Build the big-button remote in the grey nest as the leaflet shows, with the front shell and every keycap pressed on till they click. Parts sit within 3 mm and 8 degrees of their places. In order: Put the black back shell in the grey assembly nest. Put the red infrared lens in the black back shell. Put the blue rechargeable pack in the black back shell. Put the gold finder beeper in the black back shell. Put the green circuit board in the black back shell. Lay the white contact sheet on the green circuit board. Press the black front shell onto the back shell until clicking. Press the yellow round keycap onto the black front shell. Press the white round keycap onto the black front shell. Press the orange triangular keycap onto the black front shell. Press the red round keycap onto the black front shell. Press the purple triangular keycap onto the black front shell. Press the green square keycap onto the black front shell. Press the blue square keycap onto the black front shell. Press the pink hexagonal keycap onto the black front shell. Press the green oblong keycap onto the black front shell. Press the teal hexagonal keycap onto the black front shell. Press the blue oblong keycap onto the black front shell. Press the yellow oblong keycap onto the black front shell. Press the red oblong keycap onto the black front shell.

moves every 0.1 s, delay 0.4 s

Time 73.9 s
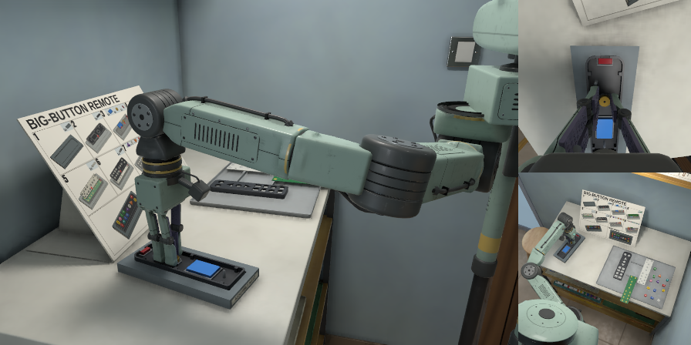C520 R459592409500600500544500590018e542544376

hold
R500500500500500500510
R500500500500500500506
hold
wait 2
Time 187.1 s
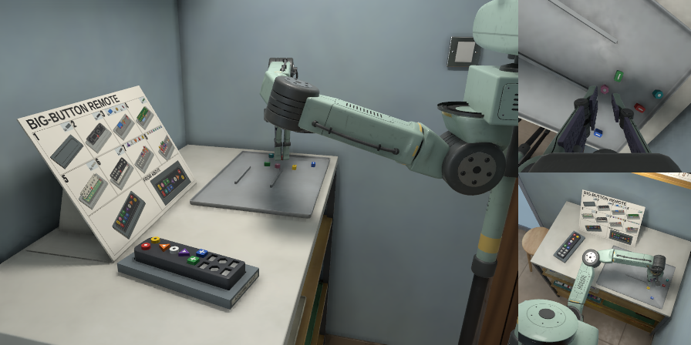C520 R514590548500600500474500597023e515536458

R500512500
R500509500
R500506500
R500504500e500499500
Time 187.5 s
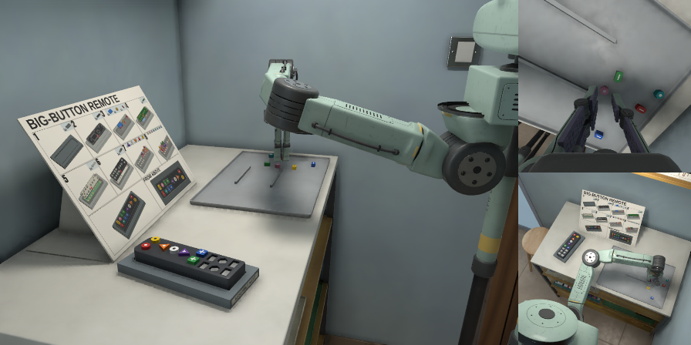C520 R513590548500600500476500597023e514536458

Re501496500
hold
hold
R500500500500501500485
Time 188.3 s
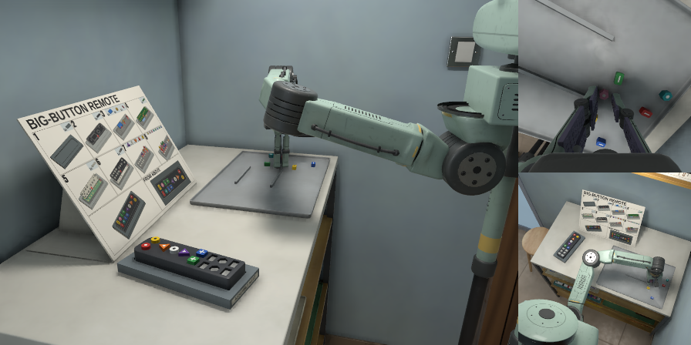C520 R513595548500600500482500598023e514538458

hold
hold
hold
R500491499
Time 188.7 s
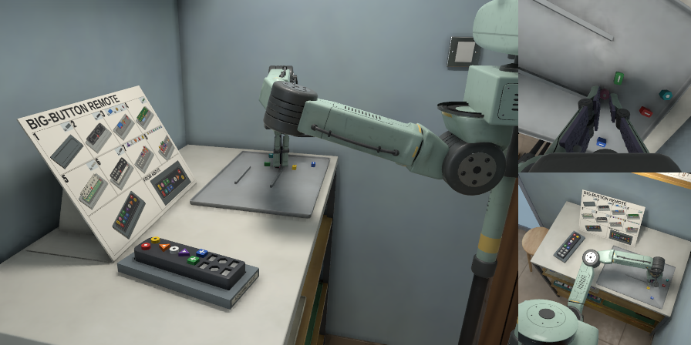C520 R513595548500600500483500598014e514538458

R500481498
R498470490
R496466480
R492470466500501500500e501485468
R490479454e501487457
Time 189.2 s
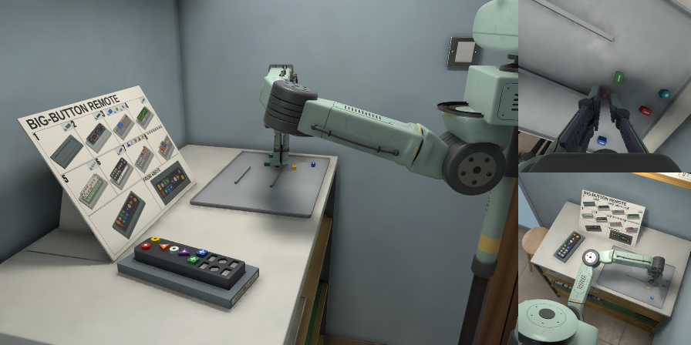C520 R513593547500600500483500598014e514538458

R488489446
R488495445499501499500
R488499445
R487501443499501500500e508503448
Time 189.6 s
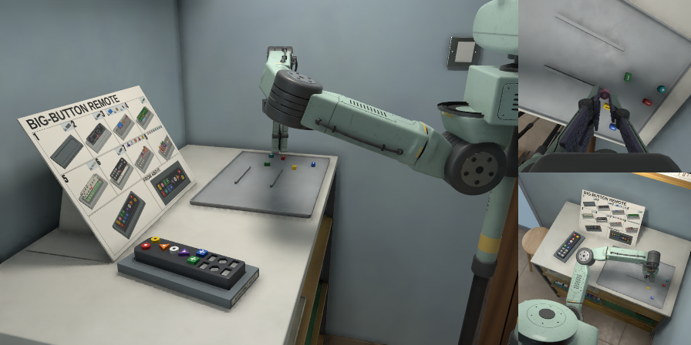C520 R511580537499600501483499599014e515532450

R488501443499501500500e511503448
R488500445499502499500e513505451
R488500445e515508452
R487501444e518508453
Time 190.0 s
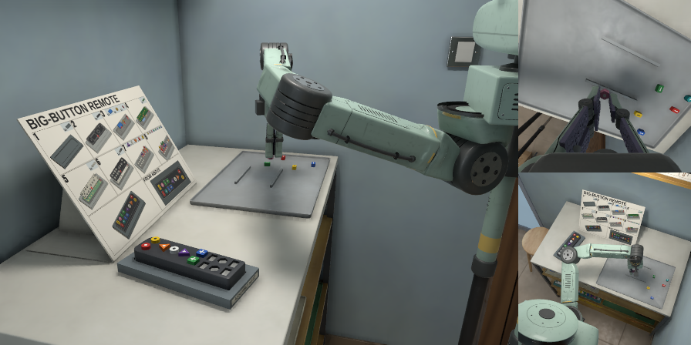C520 R507578514500600501485499599014e516532429

R488501445500501500500e520508457
R488500444e522510458
R488500443499501500500e528500459
R488500444499501499500e532492462
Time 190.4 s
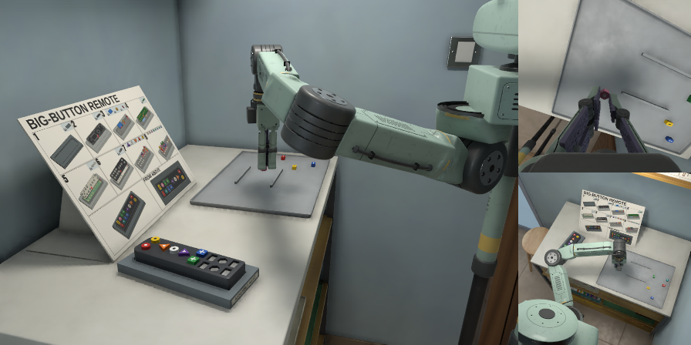C520 R502578491500600501487499599014e521534408

R488500445e531495466
R488500444500501500500e528505469
R487500444e528505472
R488500444499501500500e531494476
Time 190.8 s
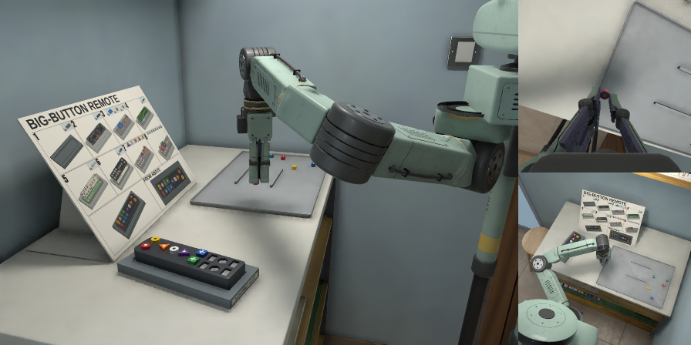C520 R498578471500600501488499599014e531537390

R488500444499501500500e531492479
R488500445e526499482
R487500445500501500500e522507483
R488500445e519508486
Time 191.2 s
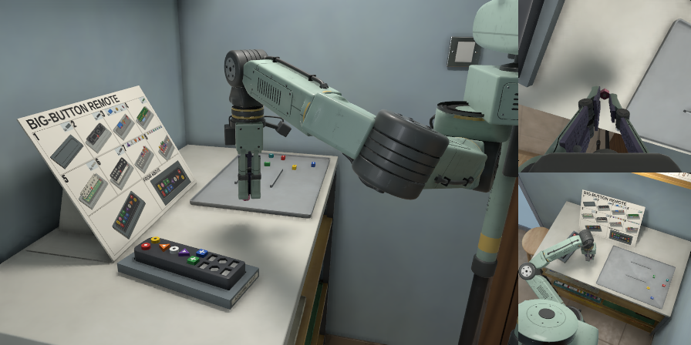C520 R492578445500600501489499599014e543537376

R488501445500501500500e517504489
R488501445499501500500e520492492
R489501449e517490494
R491503457499501501500e511498495
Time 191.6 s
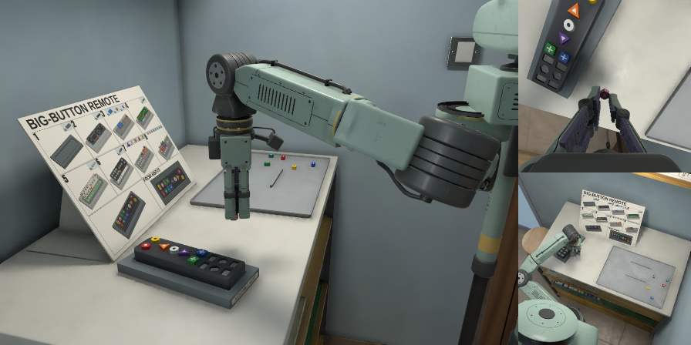C520 R487578422500600501491499600014e555537368

R494509473e506506495
R497514488e502507497
R499511497
hold
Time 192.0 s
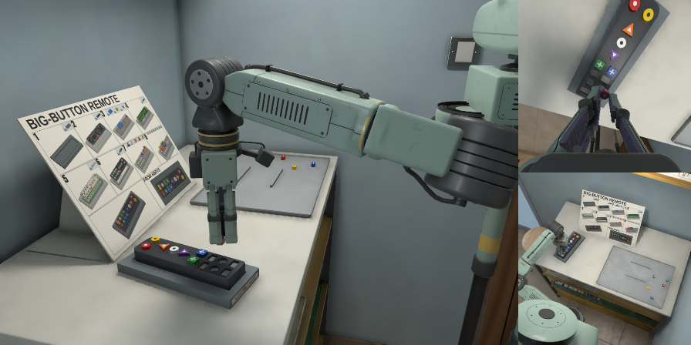C520 R483579400501600500492500600014e562536364

hold
hold
R500503500
R500506499500501500500
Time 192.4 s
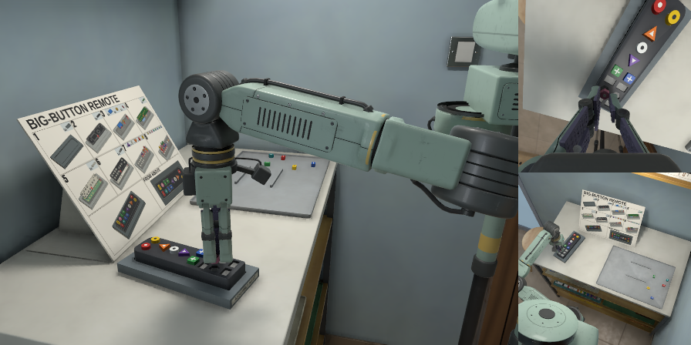C520 R482583395500600500493500600014e564538363

R500507499
R500506500
R500505500
R500504500
R500504500
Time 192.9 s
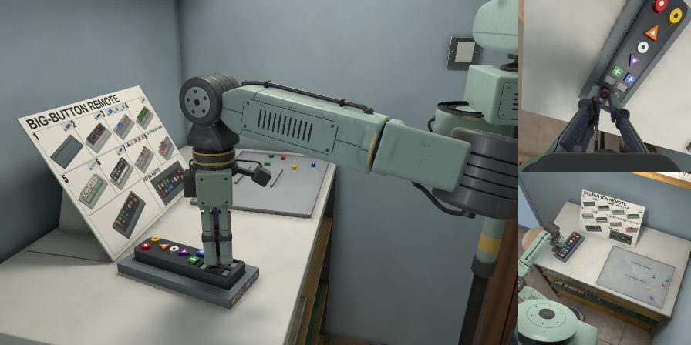C520 R482584395500600500493500600014e564539363

R500504500
R500505500
R500507500
hold
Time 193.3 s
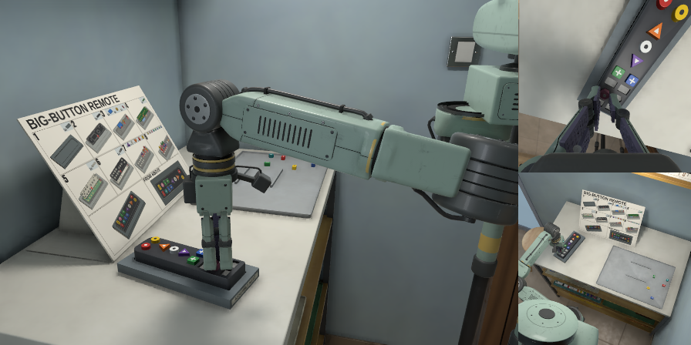C520 R482586395500600500493500600014e564540362

hold
hold
R500503500
R500501500500500499510
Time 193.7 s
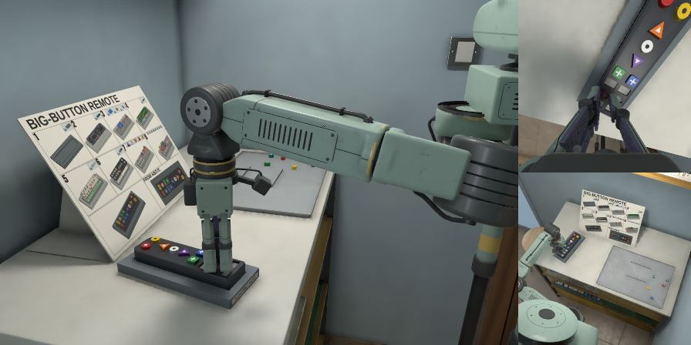C520 R482587395499600500493500600014e564541362

R500500500500500499504
hold
hold
hold
hold
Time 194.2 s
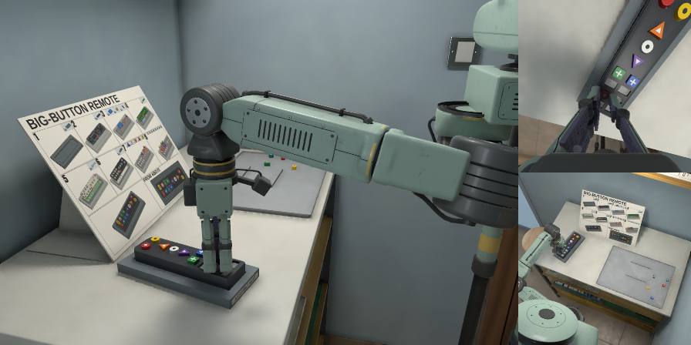C520 R482587395499600500493500600014e564541362

R500491500500500500509
R501482503500502500500e500489503
R503477516500506500500e498486505
R505480531500511500500e493489507
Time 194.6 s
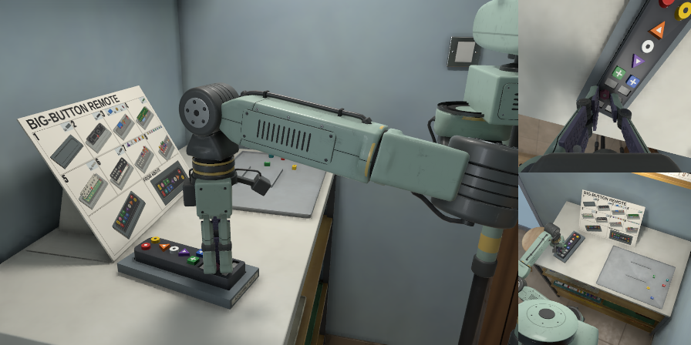C520 R482587395500600500493500600018e564541362

R506488546500515500500e487492509
R507496553500517500500e483496510
R508499557501517500500e480499511
R509500556501517500500e478500513
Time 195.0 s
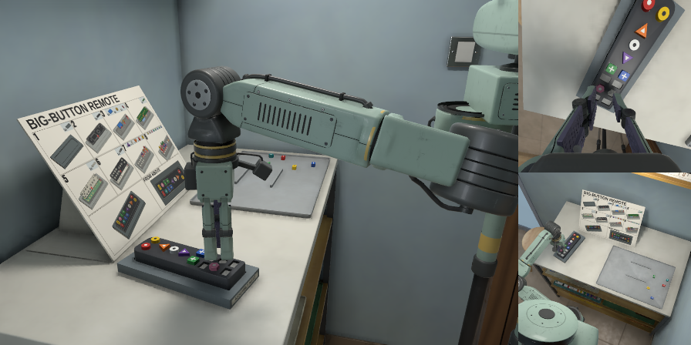C520 R482580399500600500499500600027e564537363

R509501556500517500500e476498516
R509500556500517500500e474495520
R508500557501517499500e473496522
R508500556501516499500
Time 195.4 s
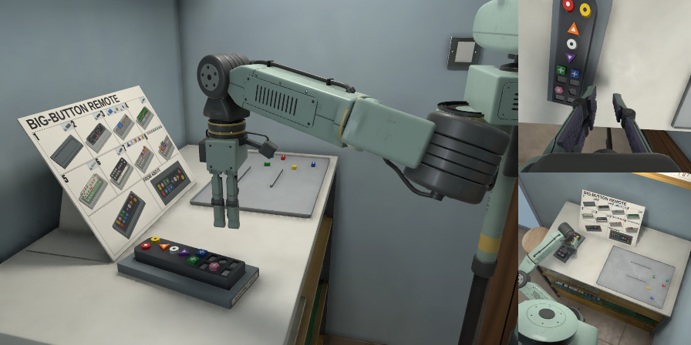C520 R485578421500600500522500598027e557535367

R508500556501516500500
R509500556501517500500e472497529
R509500557501517500500e472496533
R508500557500517500500e472496536
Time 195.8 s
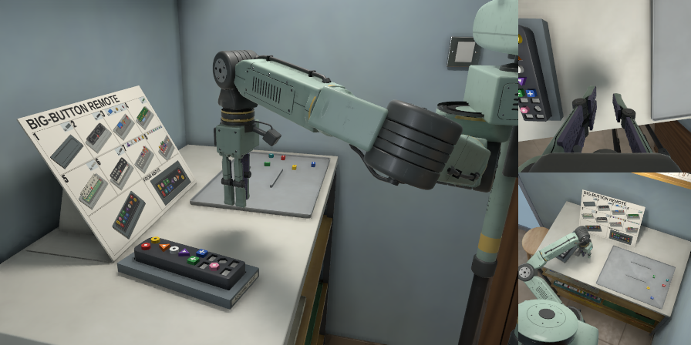C520 R489578444500600500545500589027e547533375

R508500557500517500500e472498539
R508500556500517500500e475499539
R509500556501517500500e477500542
R509500556501517500500e479500544
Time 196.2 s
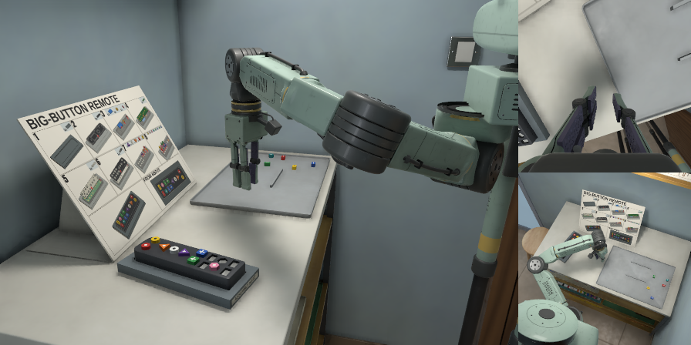C520 R492578464500600500562500578027e535532387

R508500557501517501500e481500547
R508500558501517501500e483500549
R509500557501516500500e486501551
R509500557501517500500e489502552
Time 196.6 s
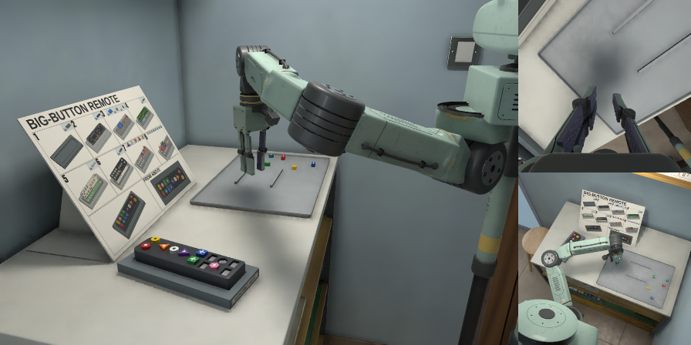C520 R495578490501600500581500558027e524532404

R508500556500517500500e493503552
R508501556500517501500e496503553
R509502556501516501500e499504553
R509506555501517500500e501507553
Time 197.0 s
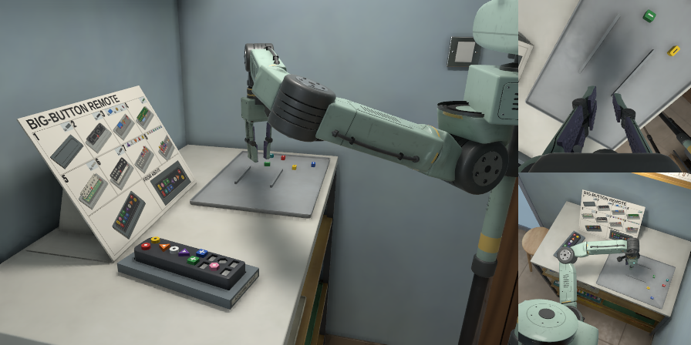C520 R499578514501600500593500537027e516531425

R506515546501515500500e502510542
R505524536501514501500
R502526519501509501500
R501522507501505500500
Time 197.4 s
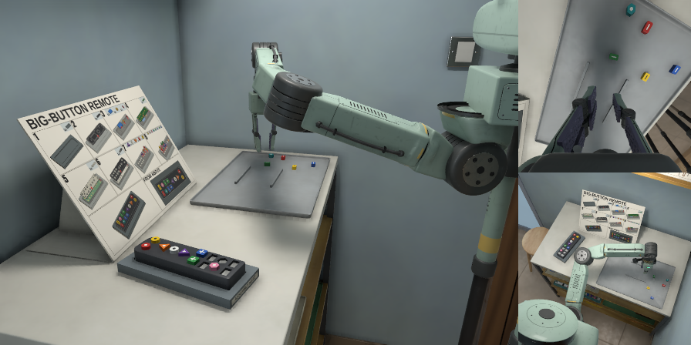C520 R502579535500600499599500517027e514533447

R499513500
hold
hold
hold
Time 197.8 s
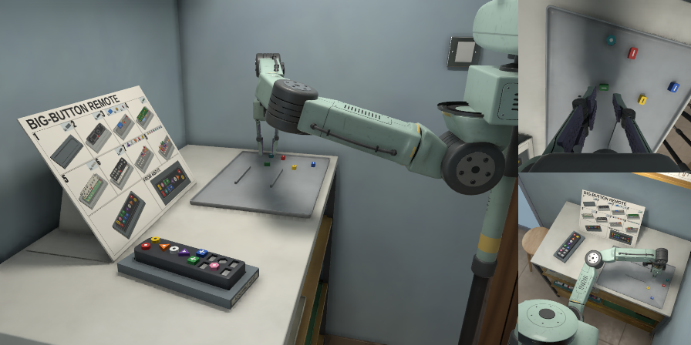C520 R504588550500600499600500497027e515538462

R499505500
R499510500
R499512500
R500509500
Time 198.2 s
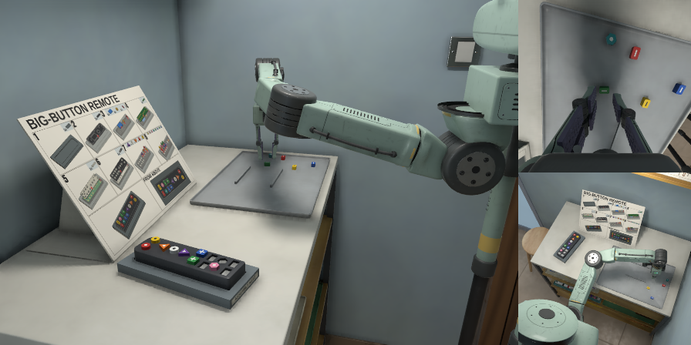C520 R504590550500600500600500496027e514540461

R500506500
R500504500
hold
hold
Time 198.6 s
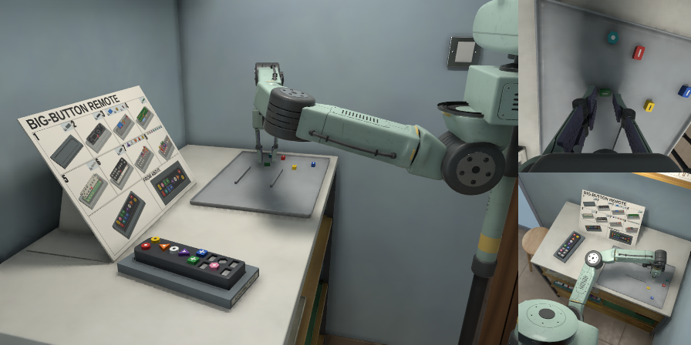C520 R504593550500600500600500496027e514542461

R500500500500500500483
hold
hold
hold
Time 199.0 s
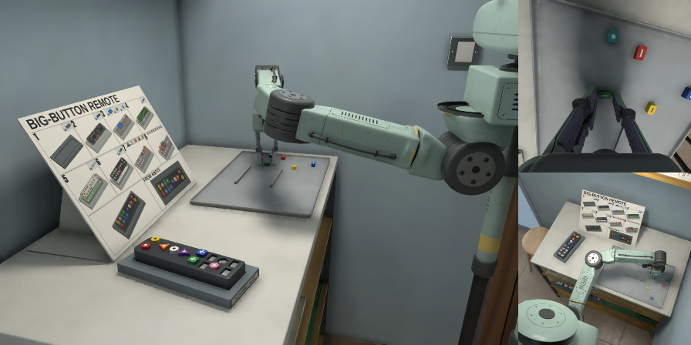C520 R504595550500600500600500496027e514543461

hold
hold
hold
hold
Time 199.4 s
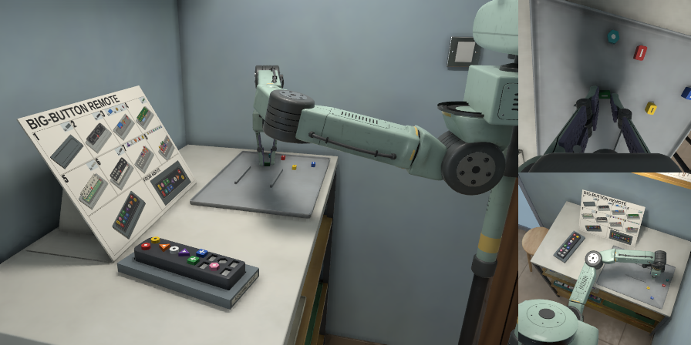C520 R504595550500600500600500496019e514543461

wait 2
R500491499500499500500e502491500
R499480498500498500500
R498470490500495500500
R496466480500492500500
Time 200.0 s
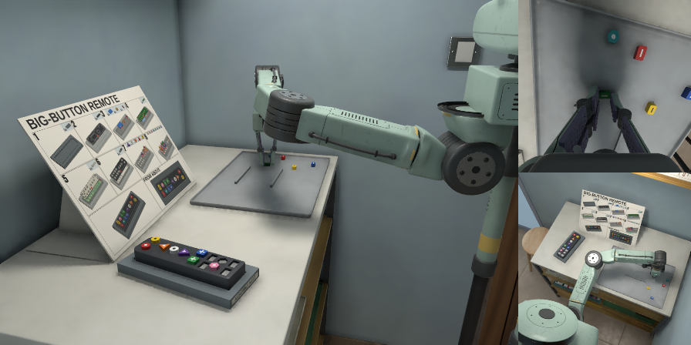C520 R504595550500600500600500496018e514543461

R494471465500490500500e499484469
R491480453499489500500e499486457
R490490447499489500500e499493451
R490495445499489499500e501498448
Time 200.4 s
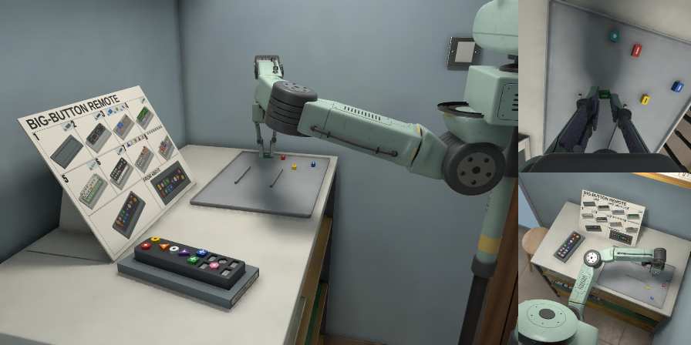C520 R503588548500600500600500500018e514538460

R490499443500488499500e504498447
R489500442500488499500e507499447
R489501444499489499500e510500450
R490501444499489499500e512501452
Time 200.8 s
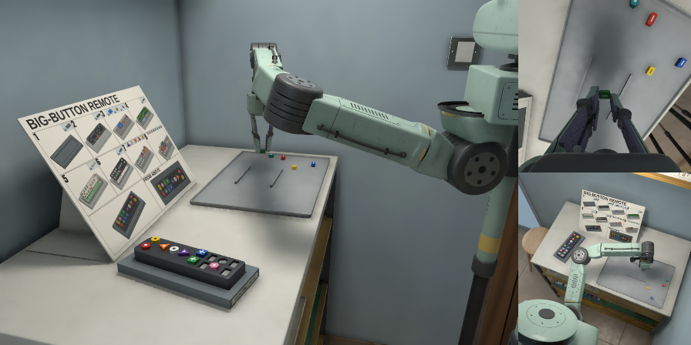C520 R500578528499600501599501516018e514533443

R490500444499488500500e515501452
R490500444499488500500e517502455
R489500444499489499500e520502456
R490500445500489499500
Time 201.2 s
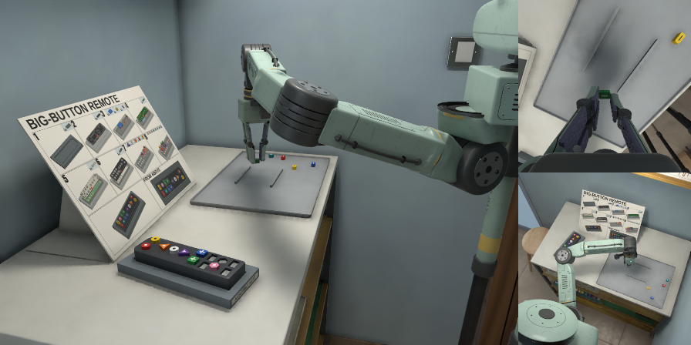C520 R496578505500600501595500533018e517533421

R490500444500489500500
R490501444500488500500e524504463
R489500444499488500500e526501466
R489500444499488500500e526502469
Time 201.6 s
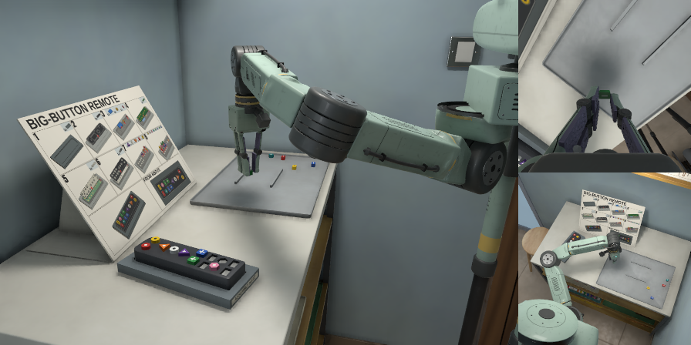C520 R492578482500600500588500548018e524533402

R489500443499489500500e526504471
R490500443500489500500e525505474
R490500444500489500500e525504476
R490500445499488500500e523503480
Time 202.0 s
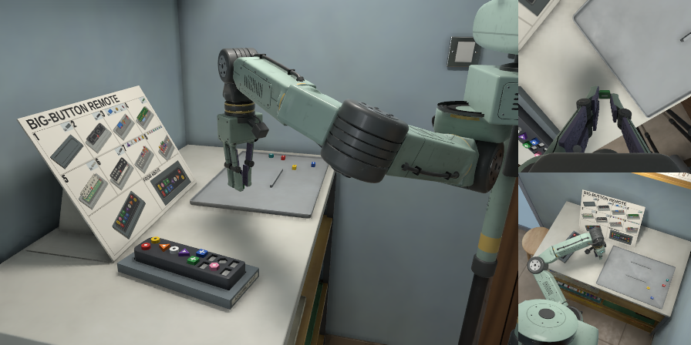C520 R488578462500600501580500560018e534535386

R489501444499488500500e522504482
R490501444499488500500e523494486
R490500445500489500500e524486489
R490499444500489500500e521488491
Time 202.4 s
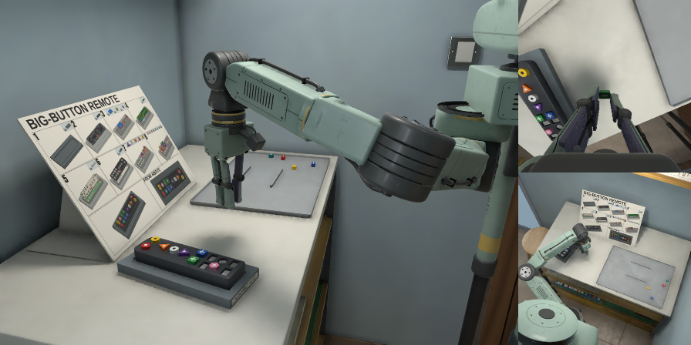C520 R484578436500600501568500573018e545537375

R490501448500489500500
R492504455499491500500
R495510471499494500500
R497513487499496501500
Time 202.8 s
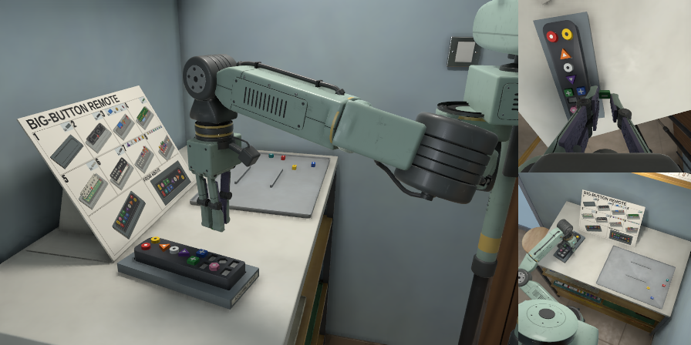C520 R480578413500600501555499584018e555536369

R499511497
hold
hold
hold
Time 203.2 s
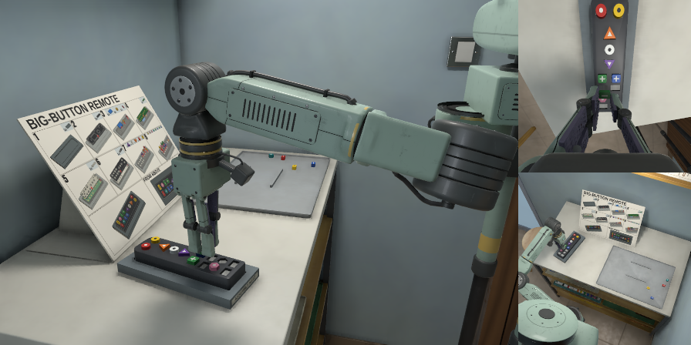C520 R477581397500600501545499589018e559537366

R500503500
R500506500
R500507500
R500506500
R500505500e500499500
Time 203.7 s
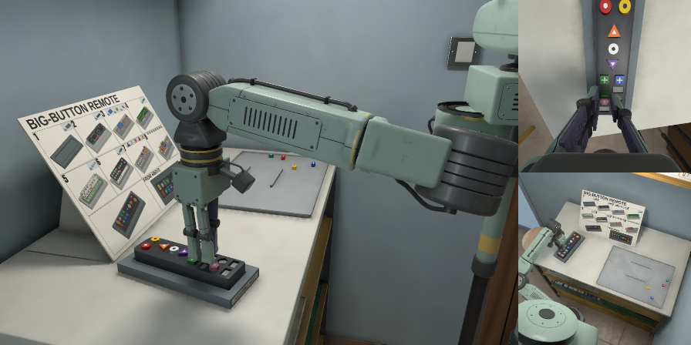C520 R477583396500600500544500590018e560538365

R500504500
R500503501
R500504500
R500506500
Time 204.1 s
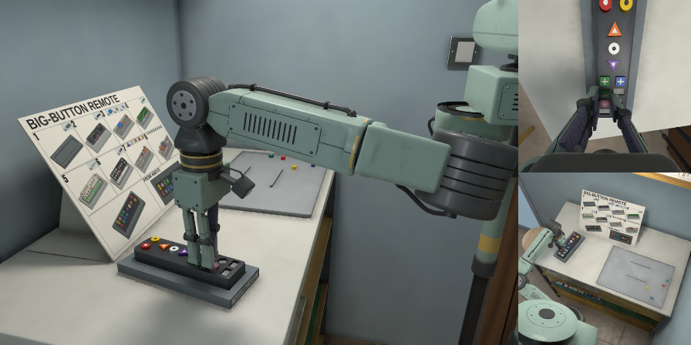C520 R477585396500600500544500590018e560540364

R500507500
R500507500
hold
hold
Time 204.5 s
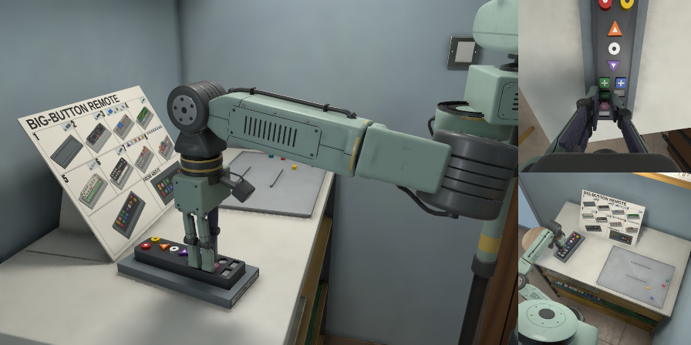C520 R477587396500600500544500590018e560539364

R500503500
R500501500500500499510
R500500500500500499505
hold
hold
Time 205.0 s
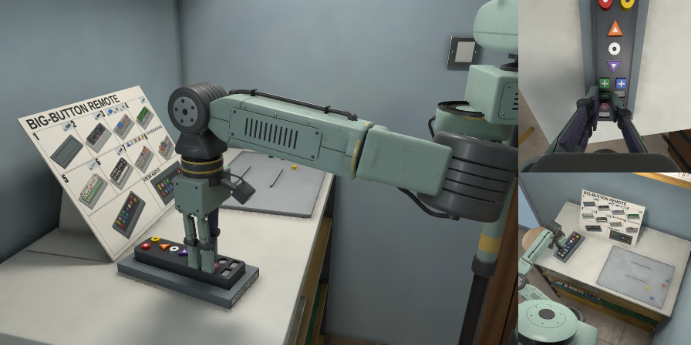C520 R477587396499600500544500590018e560540364

hold
hold
R500491500
R501482503500501500500
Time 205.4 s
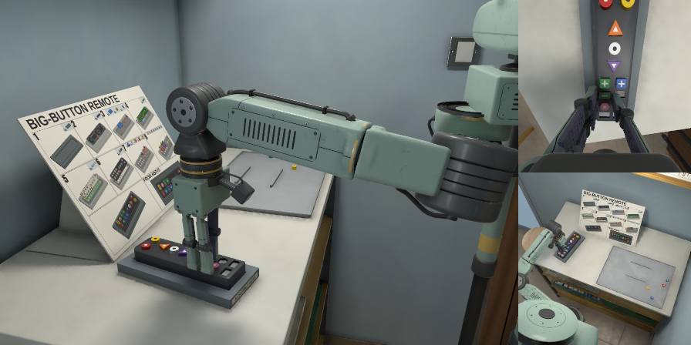C520 R477587396500600500544500590023e560540364

R503478515500503500500e496487506
R505480530500505500500e495487507
R508488544500507500500e491489509
R510495551500507500500e487493510
R510500555500508500500e484494512
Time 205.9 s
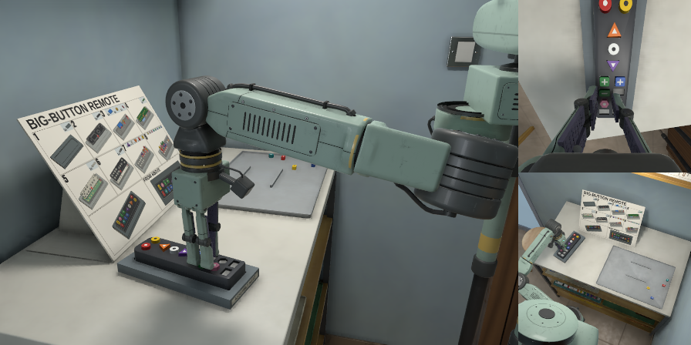C520 R477584397500600500544500590023e559539365

R510500555500508500500
R510500556500508500500
R511500556500507500500e478496518
R510500556501507500500e477494521
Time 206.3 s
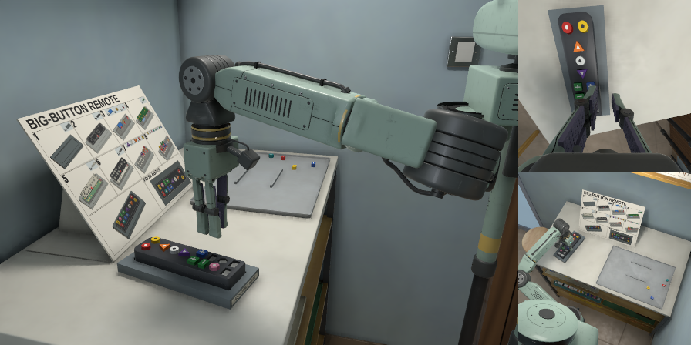C520 R480578413500600500552500586023e556534368

R510500555501508499500e477493523
R510500555501508499500
R510500555500507500500
R510500555500507500500e475496530
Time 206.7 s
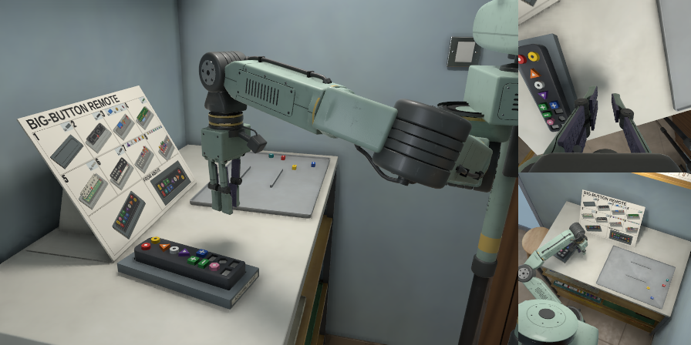C520 R484578436499600499561501579023e548532375

R510500555501508500500e476495533
R510500555501508500500e477495535
R511500557501508500500e477496539
R510500556500507500500e479496541
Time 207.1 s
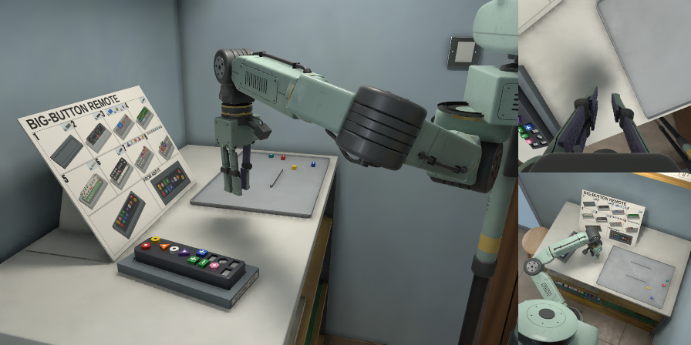C520 R488578459500600500569500572023e537530385

R510500556500507500500e480498543
R510500556501508501500e482499544
R510500555501508501500e485499545
R511500556501508500500e487500548
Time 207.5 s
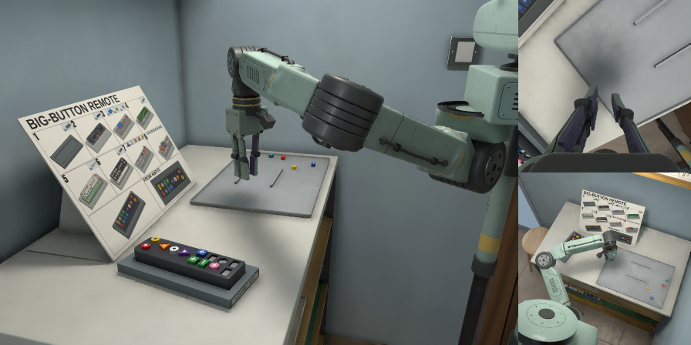C520 R492578482500600500577500564023e527528400

R511500556500508500500e489502550
R510500556501507500500e492502551
R510500556501507501500e495502552
R510500555501508501500e499502551
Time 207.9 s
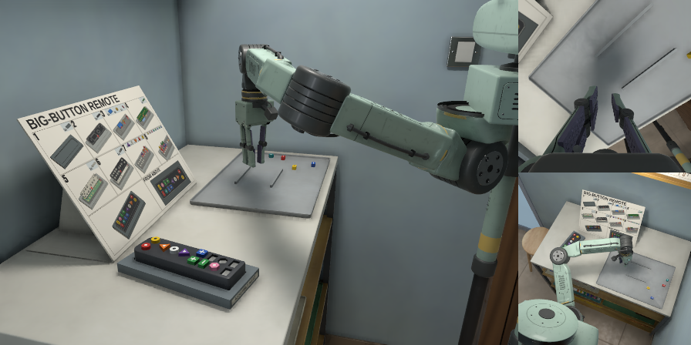C520 R495578502500600500582500557023e520527419

R510500555501508500500e502503552
R510500556501508500500e505505554
R510500555501507501500e508505554
R510502555501507501500e511508555
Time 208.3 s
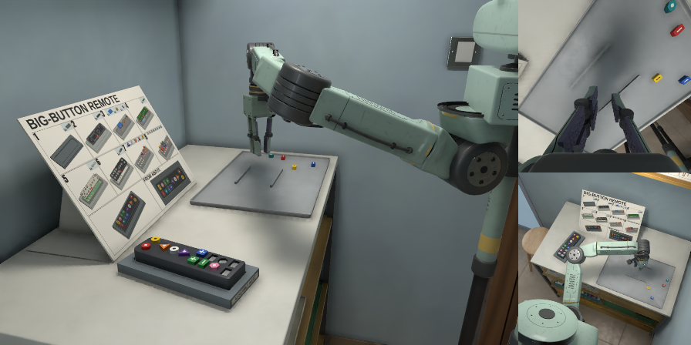C520 R500578528500600500588500547023e516527440

R510506553501507501500e514509552
R508516545501507501500e513512544
R506524534501506501500
R502525518501504500500
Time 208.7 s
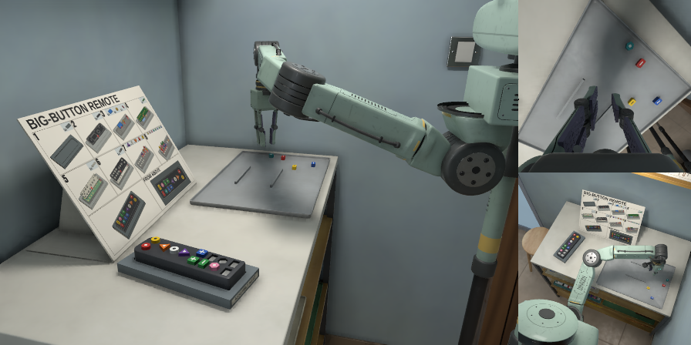C520 R504578551501600500593499536023e518529463

R500522507501503500500
R498513501
hold
hold
